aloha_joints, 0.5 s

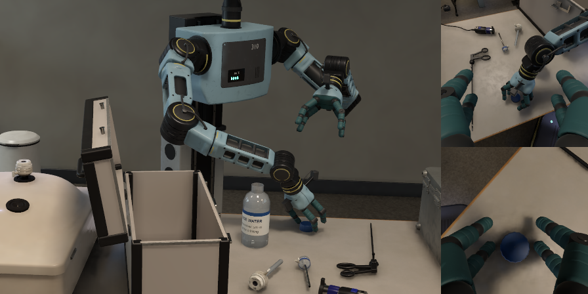R joints 51 39 -80 84 -92 47 -140, 482 -72 28, 7 55 -83, 99 -12 0, 53, tips 19 -35 131, 19 35 131, -19 35 131, -19 -35 131. L joints 45 26 -45 117 -122 75 -89, 469 -42 301, 32 -68 -66, -90 -43 0, 105, tips 19 61 131, 19 -61 132, -19 -61 132, -19 61 132. Torso joints 711. Camera 1713 -1666 824, -68 67 -28, 69 72 4
[0.788, 0.447, -0.780, 2.048, -2.129, 1.301, -1.553, 0.94, 0.019, 0.061, 0.131, 0.019, -0.061, 0.132, -0.019, -0.061, 0.132, -0.019, 0.061, 0.132, 0.895, 0.680, -1.404, 1.470, -1.614, 0.815, -2.436, 0.48, 0.019, -0.035, 0.131, 0.019, 0.035, 0.131, -0.019, 0.035, 0.131, -0.019, -0.035, 0.131, 0.711]

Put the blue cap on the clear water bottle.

[0.788, 0.447, -0.780, 2.048, -2.129, 1.301, -1.553, 0.95, 0.019, 0.061, 0.131, 0.019, -0.061, 0.132, -0.019, -0.061, 0.132, -0.019, 0.061, 0.132, 0.895, 0.680, -1.404, 1.471, -1.615, 0.815, -2.435, 0.14, 0.019, -0.012, 0.126, 0.019, 0.005, 0.124, -0.019, 0.005, 0.124, -0.019, -0.005, 0.124, 0.711]
